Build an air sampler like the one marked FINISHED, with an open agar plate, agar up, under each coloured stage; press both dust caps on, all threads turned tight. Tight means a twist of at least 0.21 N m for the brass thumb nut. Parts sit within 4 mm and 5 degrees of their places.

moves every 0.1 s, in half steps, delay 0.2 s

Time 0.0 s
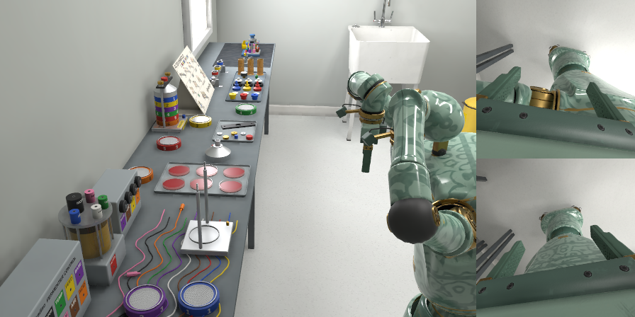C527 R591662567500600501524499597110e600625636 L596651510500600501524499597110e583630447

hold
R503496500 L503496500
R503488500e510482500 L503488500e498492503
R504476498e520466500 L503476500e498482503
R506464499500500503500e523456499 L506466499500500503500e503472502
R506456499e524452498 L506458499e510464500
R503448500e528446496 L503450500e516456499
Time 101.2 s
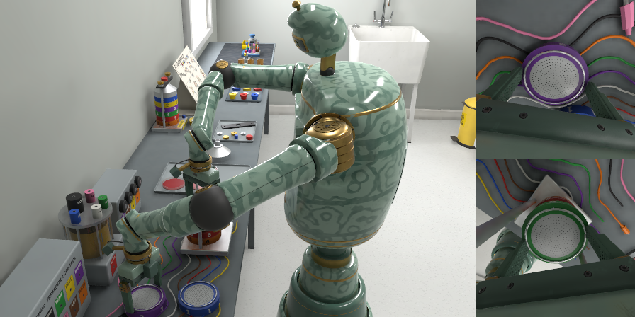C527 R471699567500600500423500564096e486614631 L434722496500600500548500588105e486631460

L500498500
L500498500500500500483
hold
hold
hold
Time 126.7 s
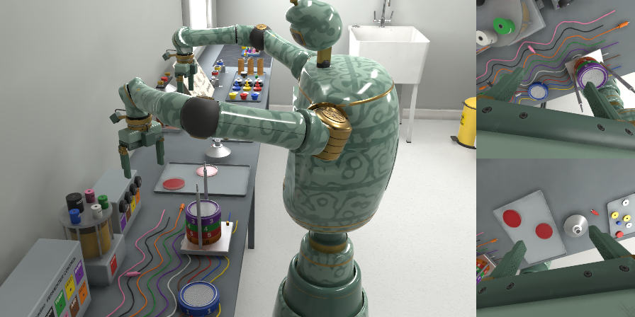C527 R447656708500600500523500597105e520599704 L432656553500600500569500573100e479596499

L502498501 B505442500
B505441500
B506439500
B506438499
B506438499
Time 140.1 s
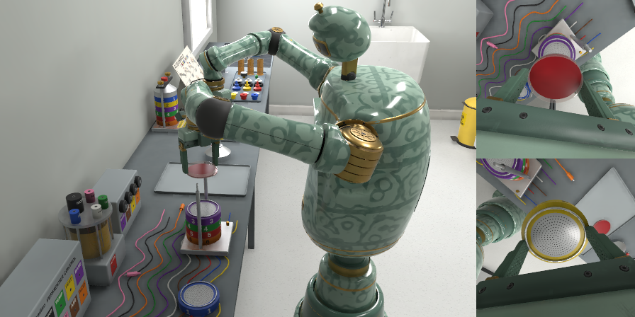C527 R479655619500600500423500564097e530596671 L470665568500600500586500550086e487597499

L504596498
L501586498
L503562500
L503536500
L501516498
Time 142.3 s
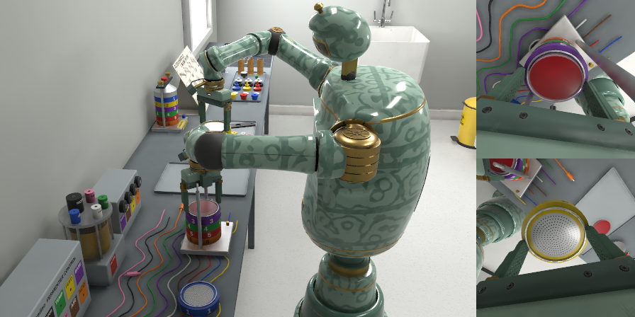C527 R479655619500600500423500564097e530596671 L470697569500600500587500550097e485619502

L500428497
L501406498
L500392500
R500498493 L501394496500500500508
R499498484 L501402486
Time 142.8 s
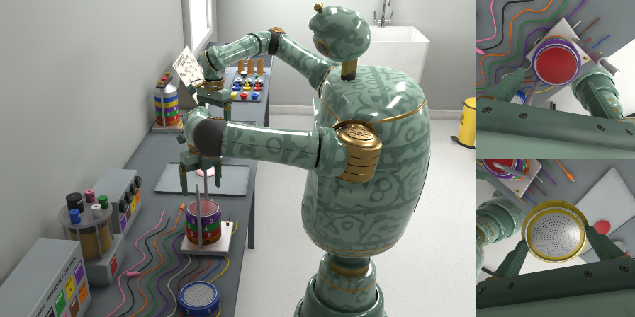C527 R479655619500600500423500564097e530596671 L470679568500600500587500550097e485610500

R496496462 L500428463500498500500
R492496437 L499458430498496499500
R489498417 L500482406500494497500
R485498405 L500496391
R487498399 L501504387500496500500
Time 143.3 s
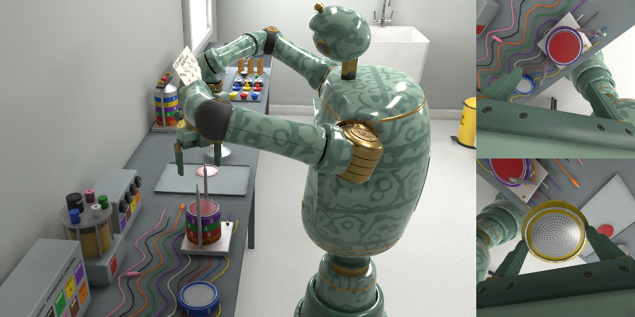C527 R478655610500600500423500564097e525594667 L470660558500600500586500551105e487596491

R487498396 L501510387500494500500
R486496398 L502524390498494499500
R486496398 L502542395498494499500
R488498405 L503560405498494499500
R489498420 L502574420498496499500
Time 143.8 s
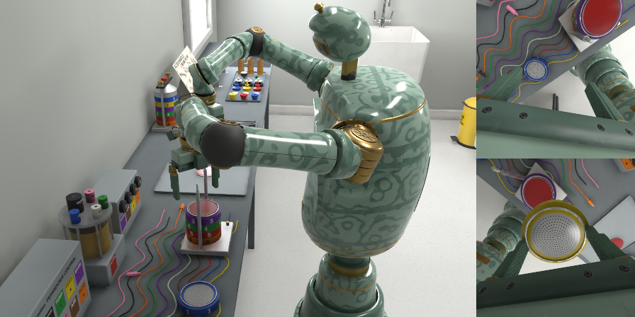C527 R473654583500600500423499564097e511591647 L469663529499600500583500555105e492597463

R491502444498500499500 L504586431498496499500
R495510469 L503592435500494500500
R499512487 L502594440500494500500
L503594445500494500500
L502594457500494500500e514546481
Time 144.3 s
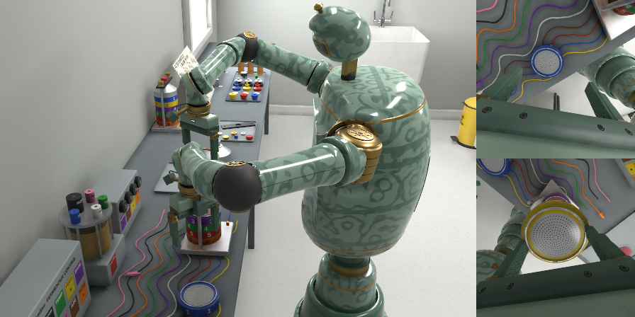C527 R471656567500600500423500564097e504591631 L469686508500600500580500560105e499610446

L502594470e506546495
L502578484502498501500e502538501
L502552494
L501526498499498502500
L500508500
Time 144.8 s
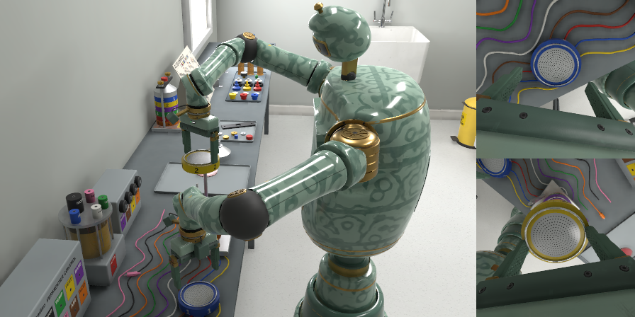C527 R471657567500600500423500564097e504591631 L469709499500600500578499562105e502623442

hold
hold
R502510501 L502512501
R502522501 L502528501
R500540503 L503538502
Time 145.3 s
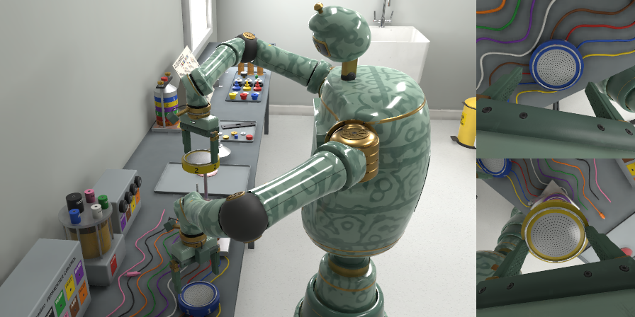C527 R471657567500600500423500564097e504591631 L469712499500600500578500563105e501625442

R499556502502502501500 L502538504
R500576500 L502532501
R501592498 L500524500
R502592501 L502512501
R500582503 L502504501
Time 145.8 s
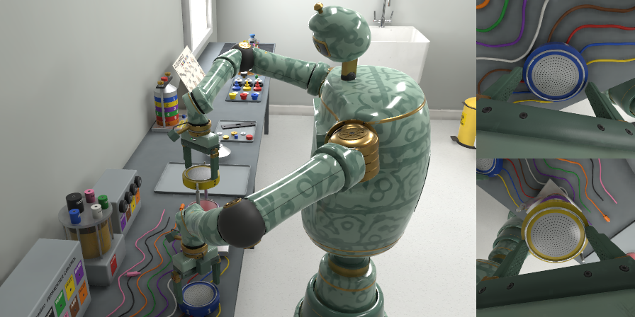C527 R471672567500600501424500564097e502599631 L469721499500600500578500563105e501630445

R502558501
R503534500
R501514498
hold
hold
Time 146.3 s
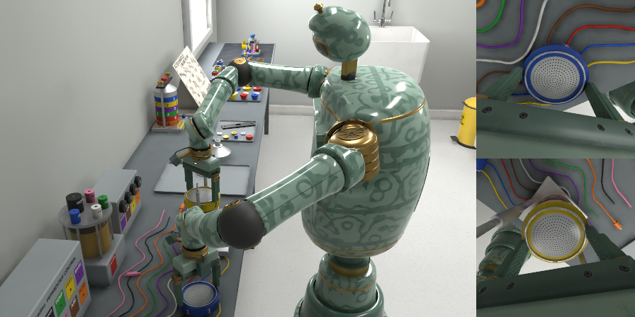C527 R471689567500600500423500564097e500611630 L469722500500600500578500563105e500631445

L502498501501500498483
hold
hold
L501500498
hold
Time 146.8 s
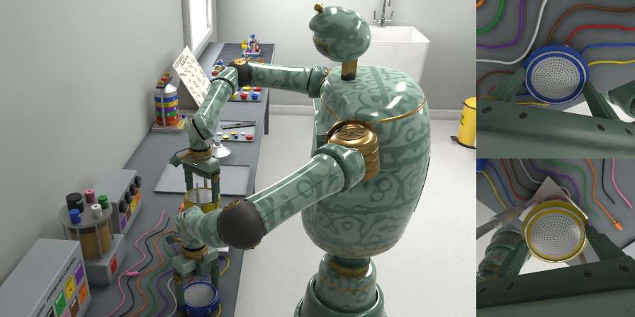C527 R471689567500600500423500564097e500611630 L469722500500600500578500563096e500631445

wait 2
R503506500 L500488500
R503514500 L500472500
R503518500 L499446504
R503518500 L500422507499502502500
R502516501 L499406512500504500500
R502512501 L498400516500506500500
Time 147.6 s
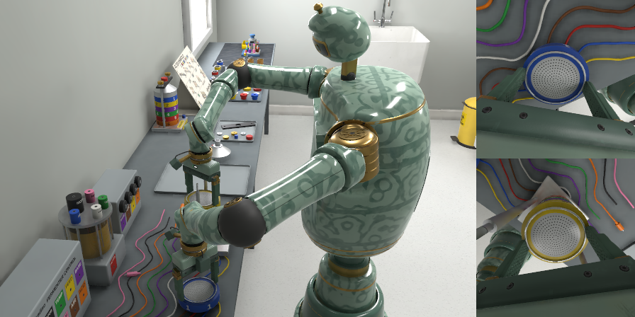C527 R471692567500600500423500564097e499613630 L469717500500600500578500563096e501628444

R502506501 L496396522500508500500
L494394528500508500500
L493396530500508500500
L493396530500508500500
L493394530498508499500
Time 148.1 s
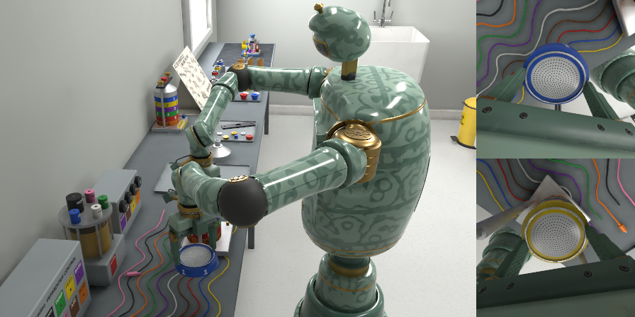C527 R471695567500600500423500564097e499615629 L468690505500600500581500559096e501615443

L494398528498508499500
L494406528500508500500
L495416524500506500500
L495438516500504500500
L497462510
